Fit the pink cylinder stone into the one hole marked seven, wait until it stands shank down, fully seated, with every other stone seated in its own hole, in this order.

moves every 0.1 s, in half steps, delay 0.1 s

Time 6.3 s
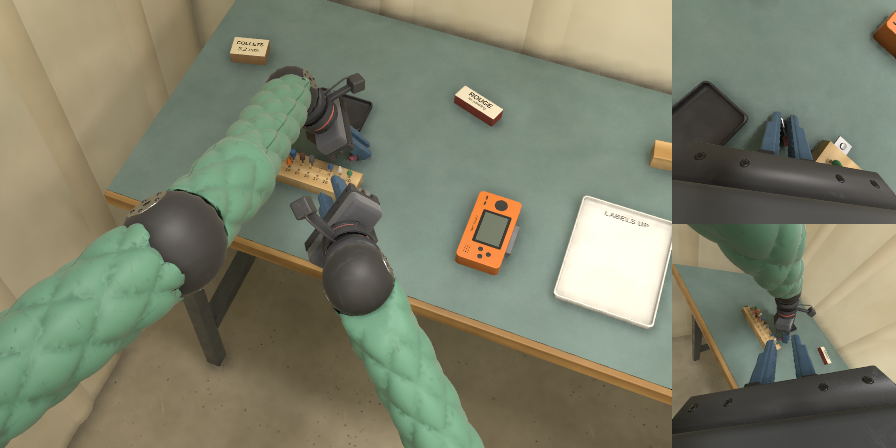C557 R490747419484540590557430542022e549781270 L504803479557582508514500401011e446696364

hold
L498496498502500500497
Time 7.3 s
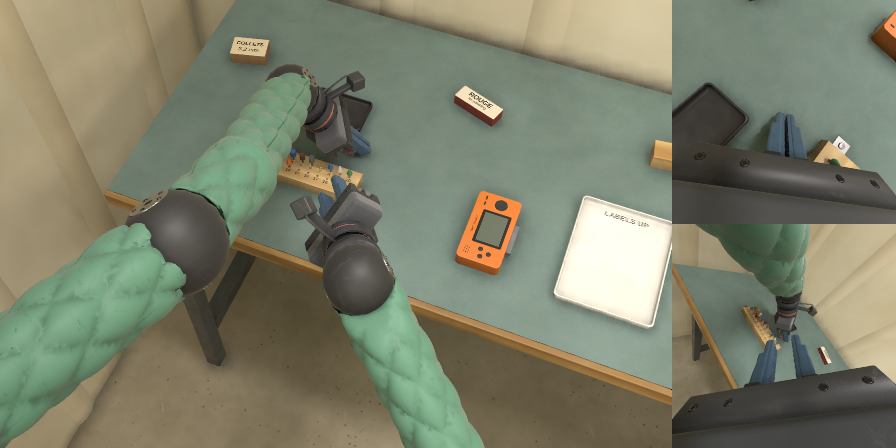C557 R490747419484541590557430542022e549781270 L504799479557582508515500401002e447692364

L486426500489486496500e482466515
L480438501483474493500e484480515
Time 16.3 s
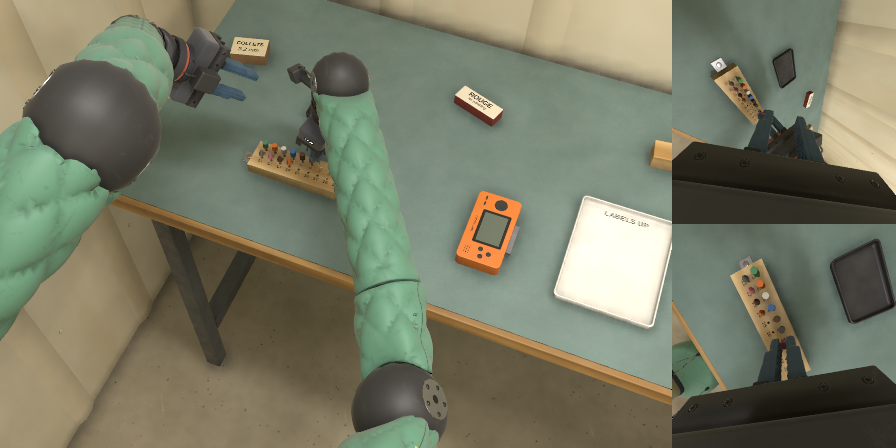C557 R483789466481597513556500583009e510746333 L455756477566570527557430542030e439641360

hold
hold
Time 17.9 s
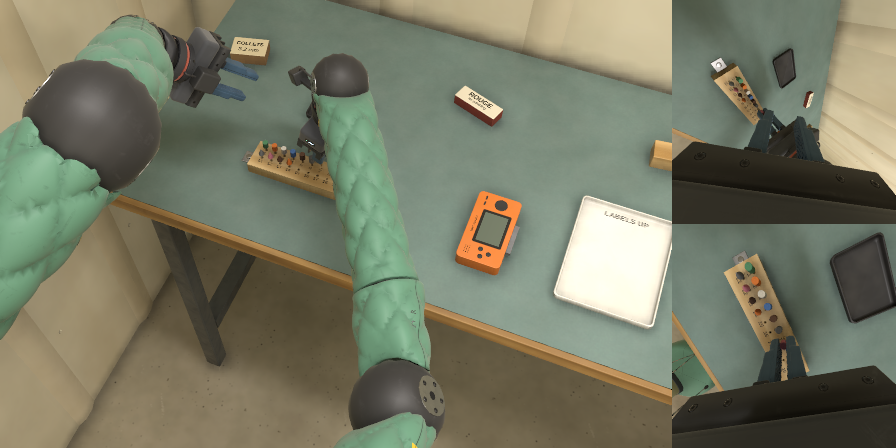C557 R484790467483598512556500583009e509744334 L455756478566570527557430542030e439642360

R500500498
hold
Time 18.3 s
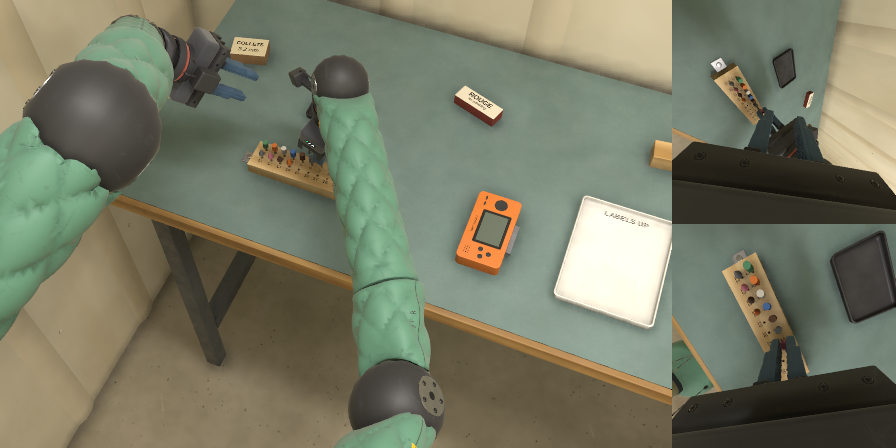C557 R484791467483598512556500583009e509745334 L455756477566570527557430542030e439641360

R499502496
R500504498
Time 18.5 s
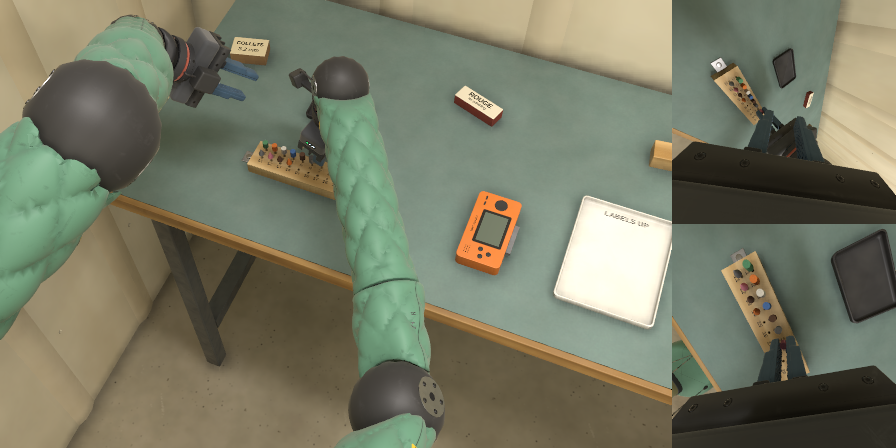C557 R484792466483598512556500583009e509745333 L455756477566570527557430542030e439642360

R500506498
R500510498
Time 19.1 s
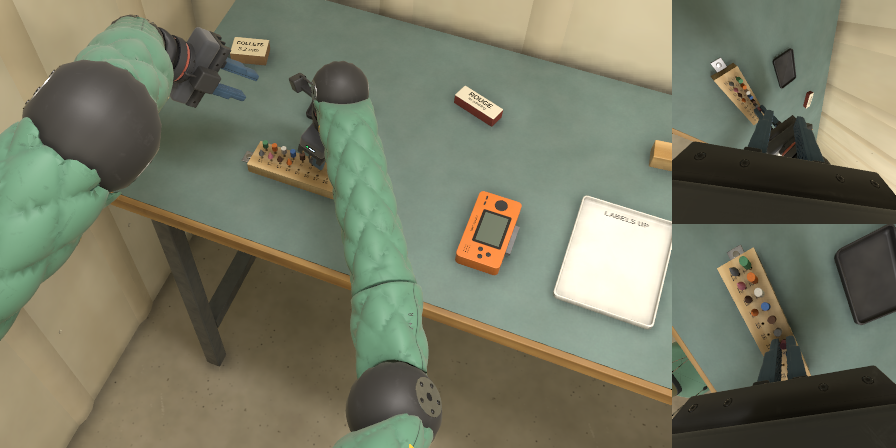C557 R484794467483598511556500583009e508745333 L455756477566570527557430542030e439642360

hold
hold
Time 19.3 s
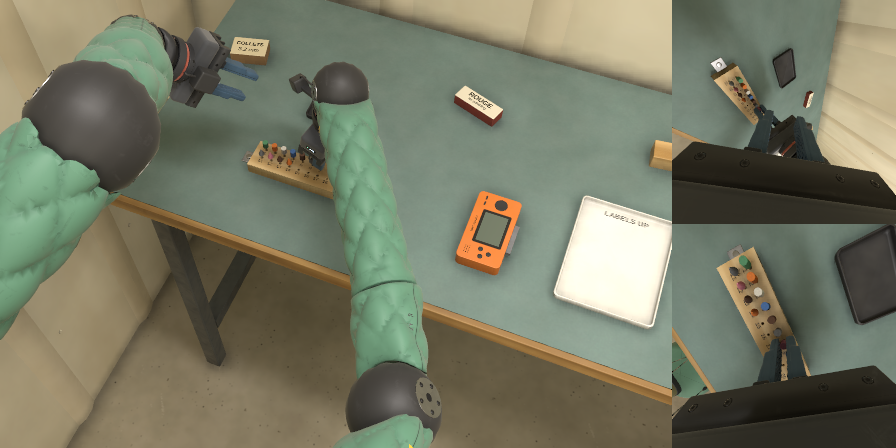C557 R484795467483598511556500583009e508745333 L455756477566570527557430542030e439642360

hold
R499496496500500500500
hold
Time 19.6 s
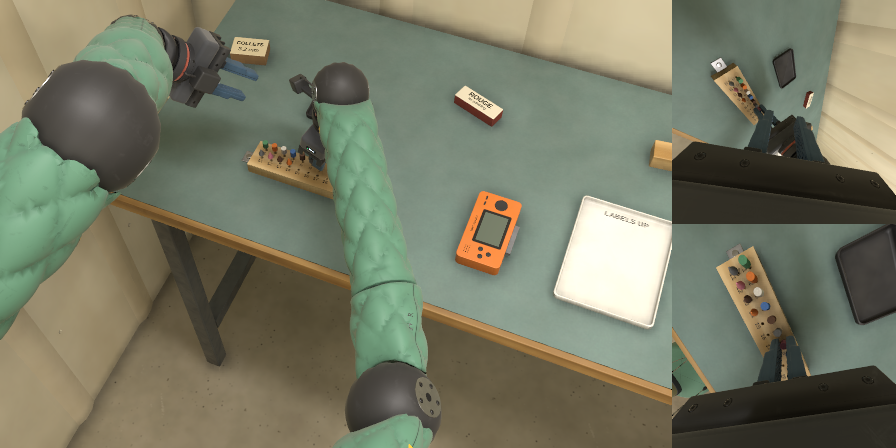C557 R484795467483598511556501583009e508745333 L455756478566570527557430542030e439642360

hold
hold
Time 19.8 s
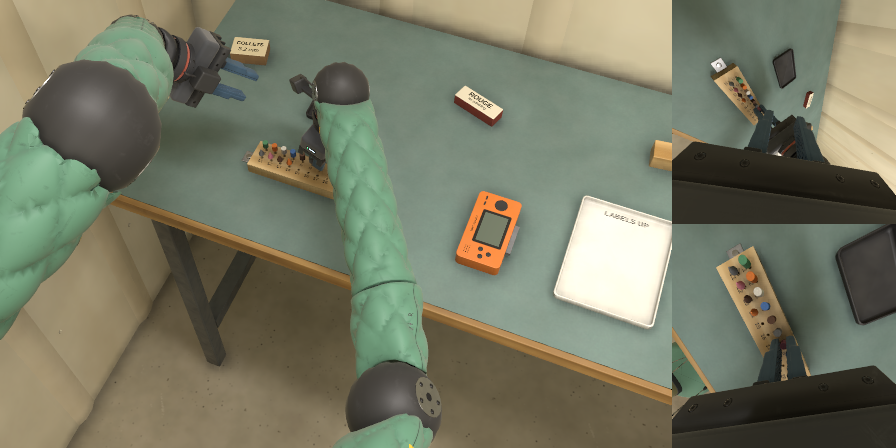C557 R484795466483598511556501583009e508746333 L455756478566570527557430542030e439642360

R499496496500500500506
hold
hold
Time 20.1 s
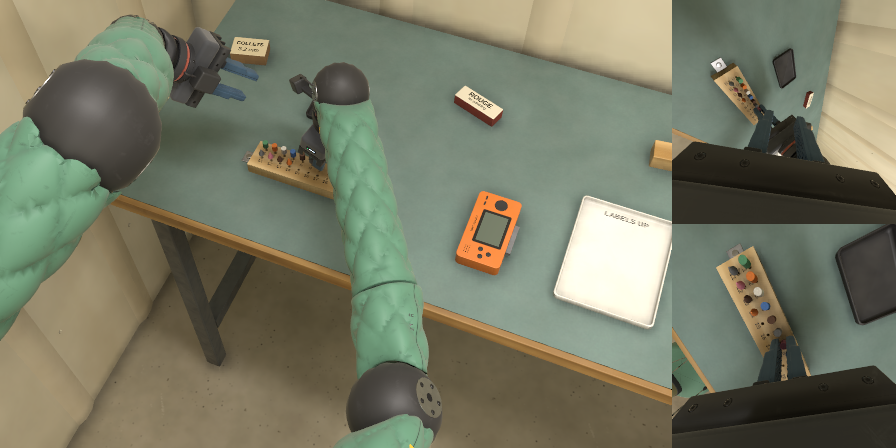C557 R484795466483598511556501583014e508746333 L455756477566570527557430542030e439641360

hold
hold
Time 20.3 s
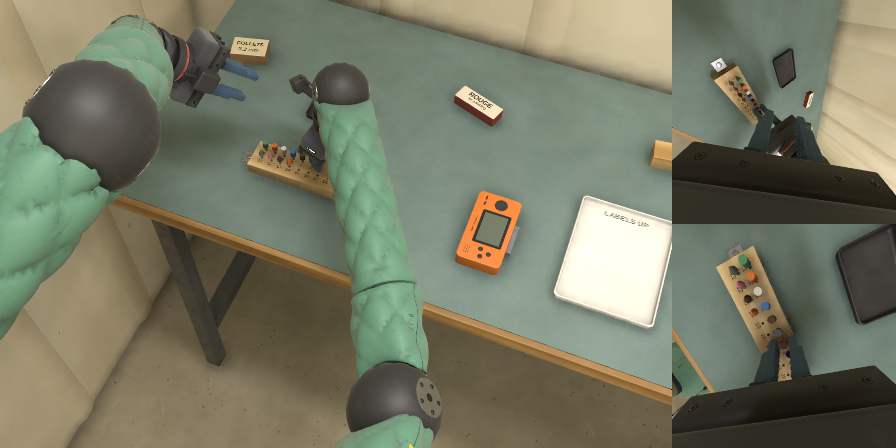C557 R484795466483598511556501583015e508746333 L455756477566570527557430542030e439641360

hold
R500494498
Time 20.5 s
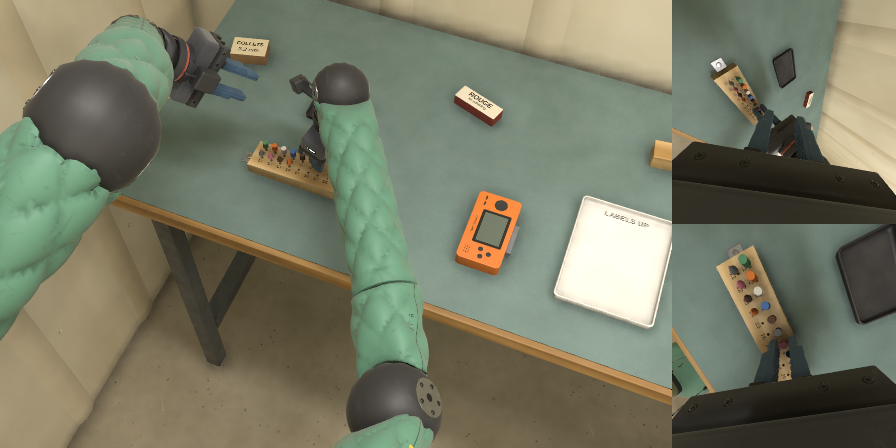C557 R484795466483598511556501583015e508746333 L455756477566570527557430542030e439642360

R500490498
R500480498502500498500
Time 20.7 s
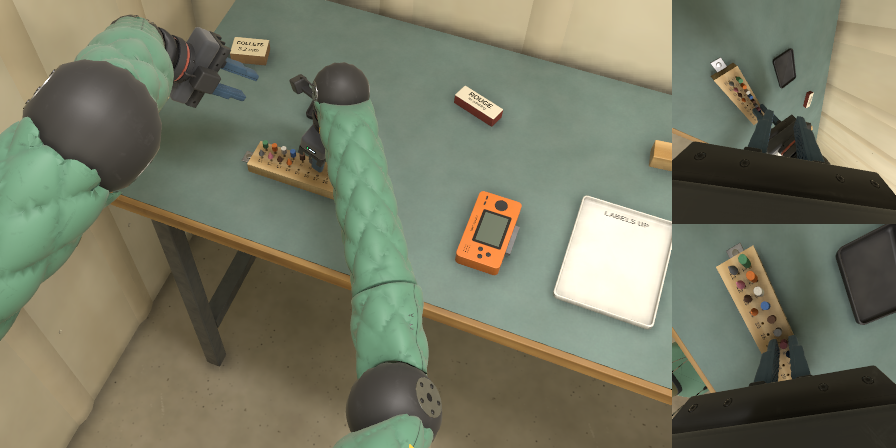C557 R484794466483598511556501583015e508745334 L455756477566570527557430542030e439642360

R500460498
R499440496
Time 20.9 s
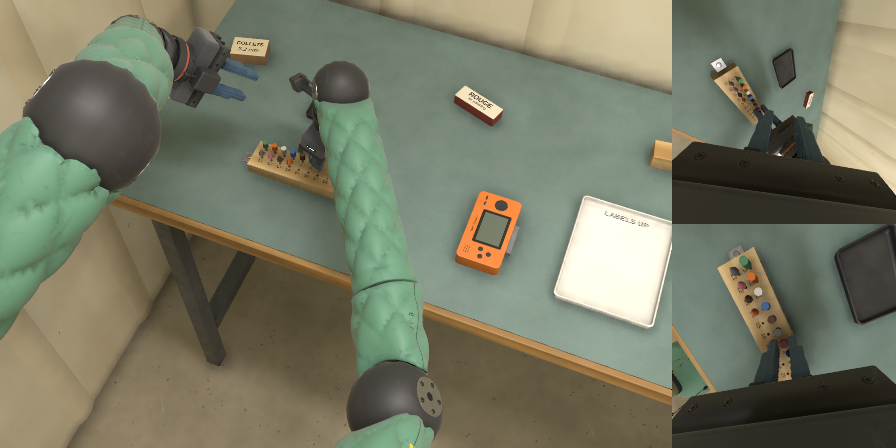C557 R484791466484598511556500583015e509744334 L455756478566570527557430542030e439642360

R499430492504500501500
R498436484508500501540
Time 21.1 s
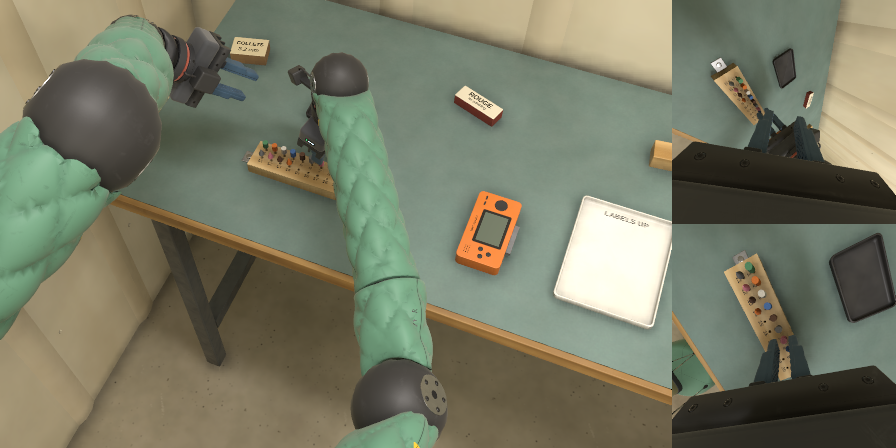C557 R484784466484598513556499583015e511743333 L455756477566570527557430542030e439641360

R498450472516500500540
R498464462522500499540e535544462
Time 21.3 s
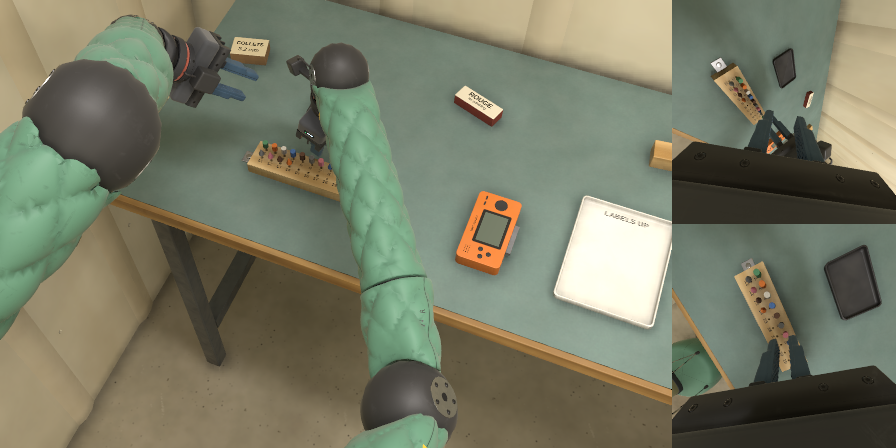C557 R484779464484597518556494582015e516745330 L455756477566570527557430542030e439641360

R498474458524500498540
R495480466518500499540
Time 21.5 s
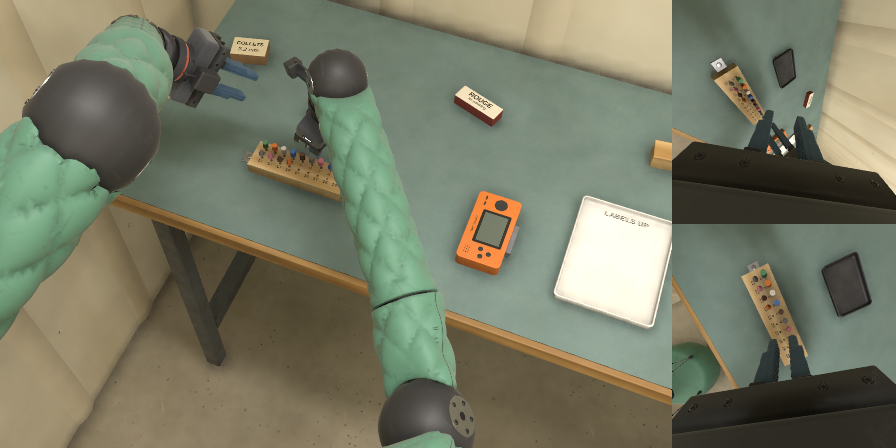C557 R483776459485595527556486582015e521752324 L455756477566570527557430542030e439642360

R497486478510500500540
R497492490504500499535
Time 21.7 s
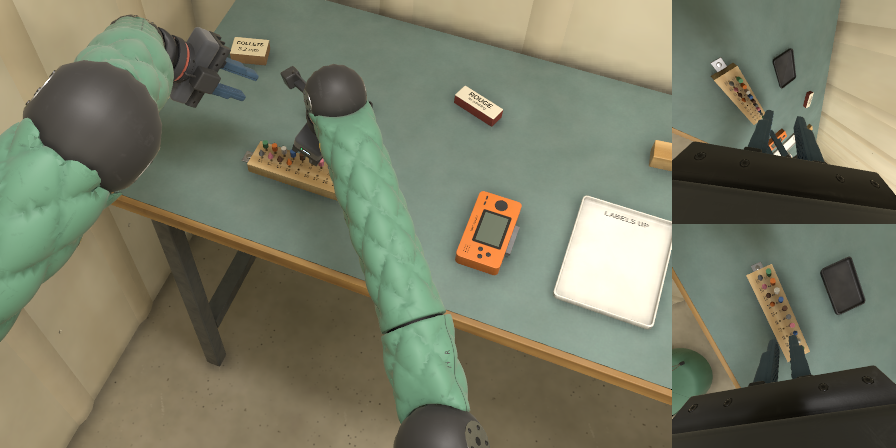C557 R483775457485594531556483581036e524754321 L455756477566570527557430542030e439642360

R497498496
hold
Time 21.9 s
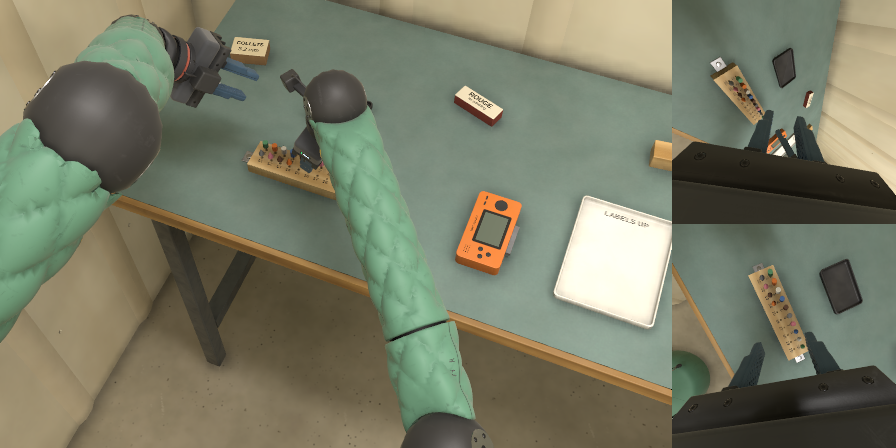C557 R483774457485594531556482581060e524754321 L456756477566570527557430542030e439642360

hold
hold
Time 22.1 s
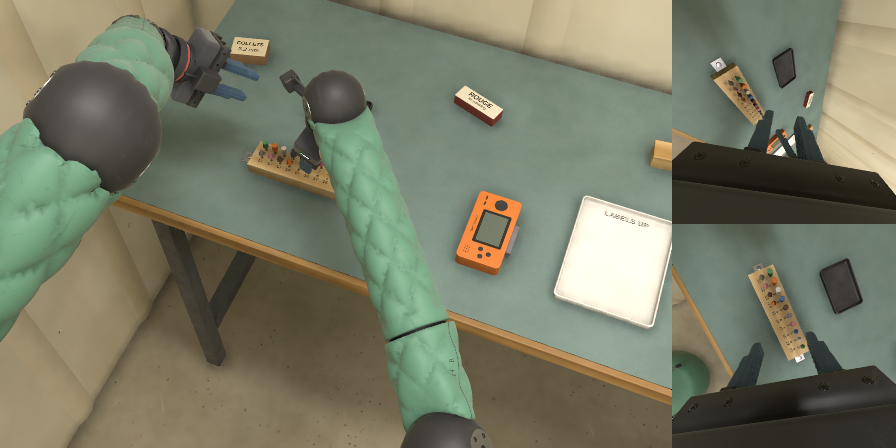C557 R483775457485594531556482581060e524754321 L456756477566570527557430542030e439642360

hold
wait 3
R496498501
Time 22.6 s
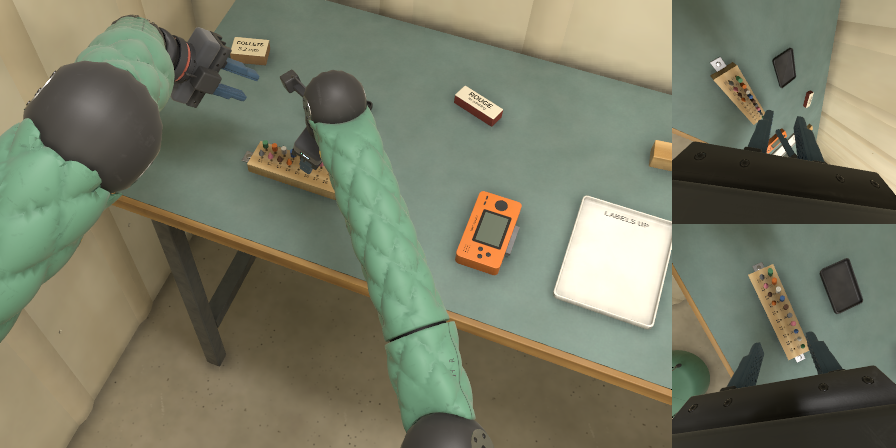C557 R483775457485594531556482581060e524754321 L456756477566570527557430542030e439642360

hold
hold
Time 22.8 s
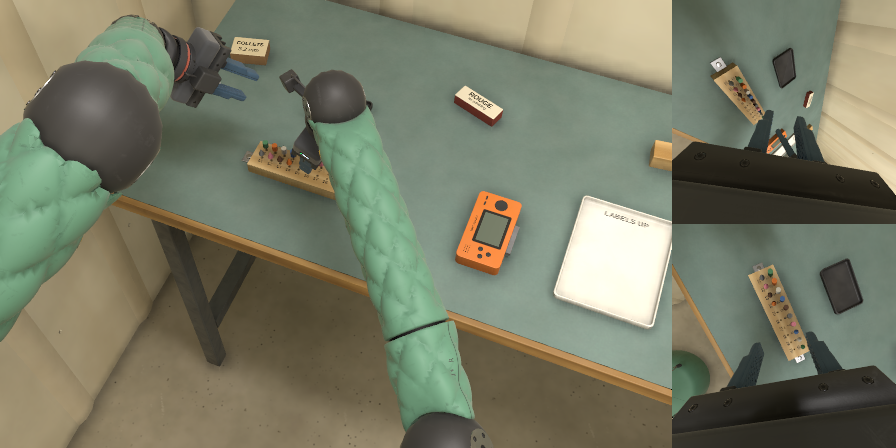C557 R483775457485594531556482581060e524754321 L455756477566570527557430542030e439642360

hold
hold
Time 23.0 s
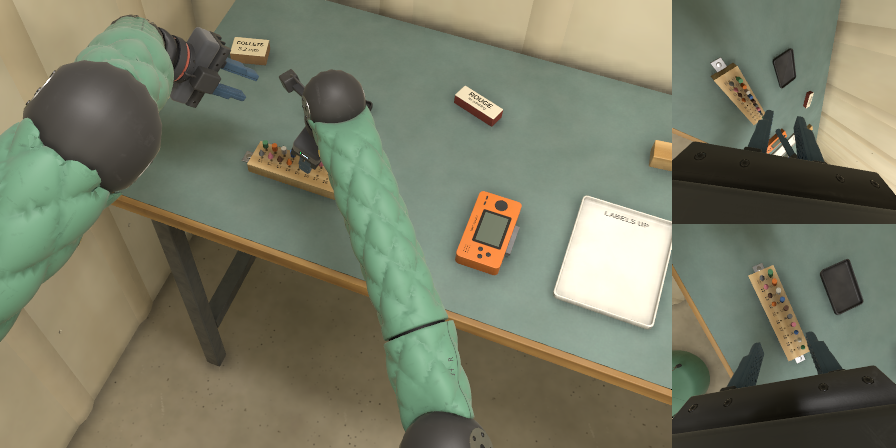C557 R483775457485594531556482581060e524754321 L455756477566570527557430542030e439642360

hold
hold
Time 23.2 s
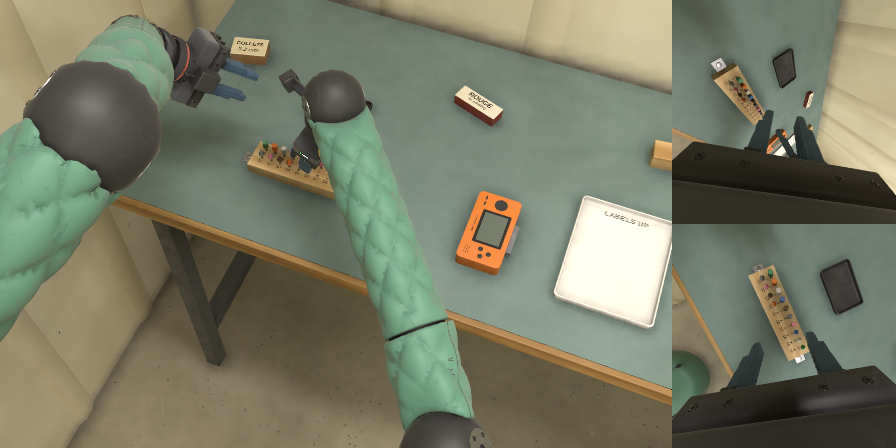C557 R483775457485594531556482581060e524754321 L455756477566570527557430542030e439642360

hold
hold
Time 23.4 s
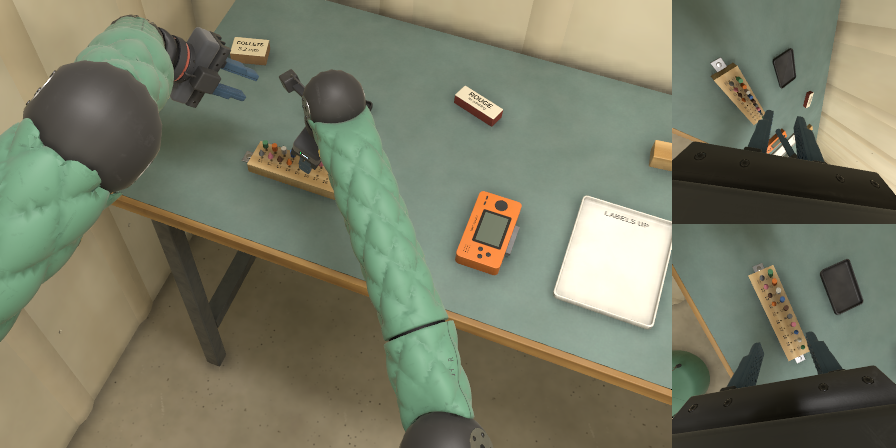C557 R483775457485594531556482581060e524754321 L455756477566570527557430542030e439642360

hold
hold
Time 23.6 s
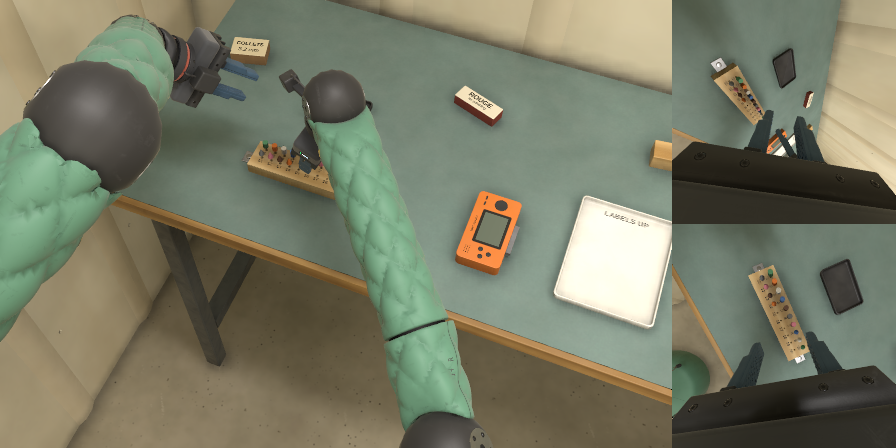C557 R483775457485594531556482581060e524754321 L455756477566570527557430542030e439642360

hold
hold
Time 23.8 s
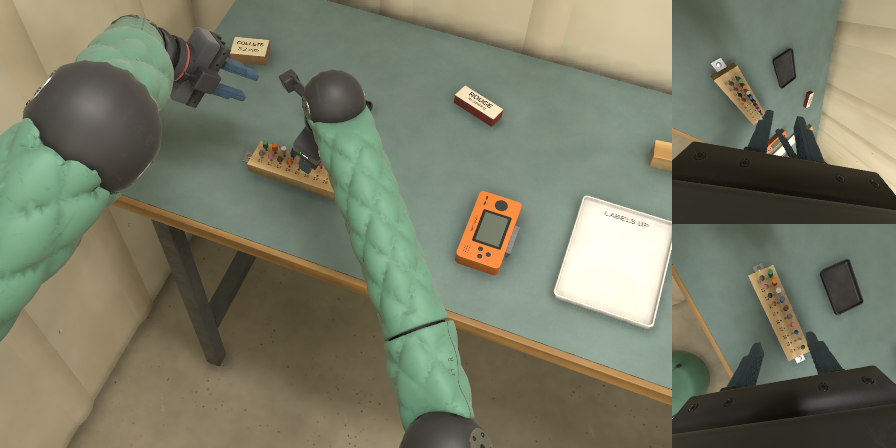C557 R483775457485594531556482581060e524754321 L455756477566570527557430542030e439642360

hold
hold
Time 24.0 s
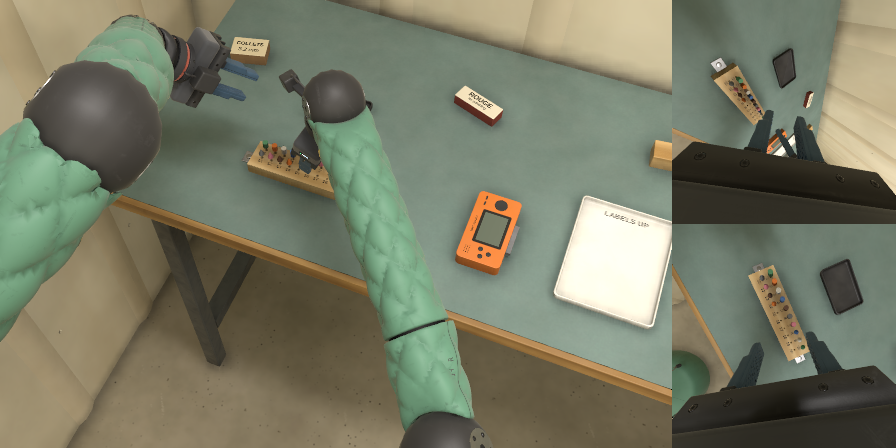C557 R483775457485594531556482581060e524754321 L455756477566570527557430542030e439642360

hold
hold
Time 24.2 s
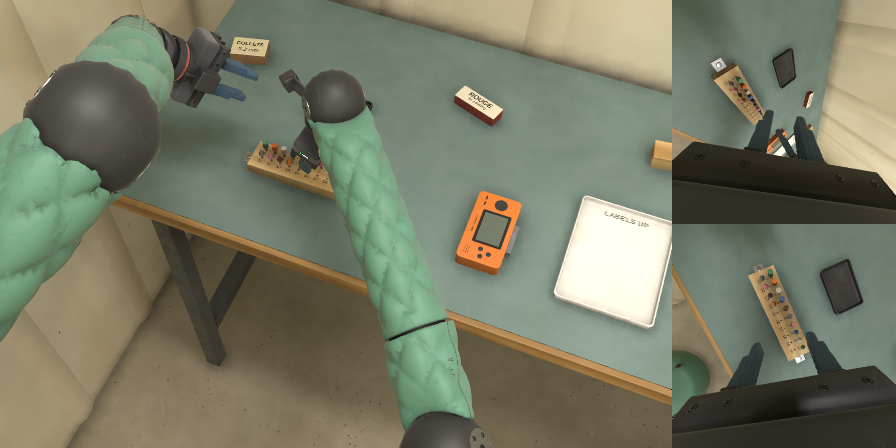C557 R483775457485594531556482581060e524754321 L455756477566570527557430542030e439642360

done
